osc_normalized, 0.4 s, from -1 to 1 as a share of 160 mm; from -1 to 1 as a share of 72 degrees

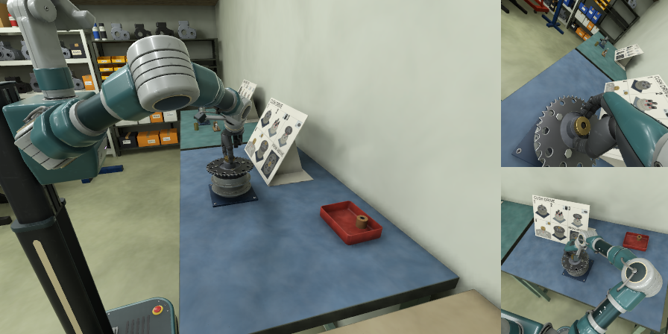R 493 -3 145, 1 0 -100, 8 100 0, 43, tips 15 18 124, 24 76 125, 6 76 125, -10 41 62, -22 40 57. Base. Camera 310 -816 480, 28 87 -41, 95 -32 -3

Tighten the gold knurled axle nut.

[0.006, 0.002, -0.003, -0.007, -0.004, 0.616, 0.10, 0.000, 0.000, 0.000, 0.000, 0.000, 0.000, 0.000, 0.000, 0.000, 0.000, -0.002, 0.015, 0.000, 0.000, 0.000, 0.000, 0.000, 0.000]
